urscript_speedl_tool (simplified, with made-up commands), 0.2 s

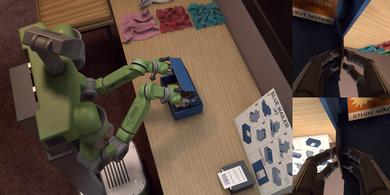R 97 1460 835, 81 56 16, -15 -7 99, 0, tips 19 -10 146, 18 3 145, -18 7 144, -18 -7 146. L 25 1461 1031, 72 57 39, -52 7 85, 0, tips 19 8 146, 18 -6 145, -18 -8 146, -18 5 147. Base. Camera 2398, -8 86 50, 100 9 0

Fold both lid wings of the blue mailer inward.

right: speedl(in_tool([0.101, -0.024, -0.024, -0.15, -0.92, 0.10]), a=5)
right: rq_move(255)
right: set_thumb([0.000, 0.000, 0.000])
right: set_index([0.000, 0.000, 0.000])
right: set_middle([0.000, 0.000, 0.000])
right: set_ring([0.000, 0.000, 0.000])
left: speedl(in_tool([0.101, 0.025, -0.023, 0.15, -0.92, -0.09]), a=5)
left: rq_move(255)
left: set_thumb([0.000, 0.000, 0.000])
left: set_index([0.000, 0.000, 0.000])
left: set_middle([0.000, -0.007, 0.002])
left: set_ring([0.000, -0.005, -0.004])
set_base([0.000, 0.000, 0.00])
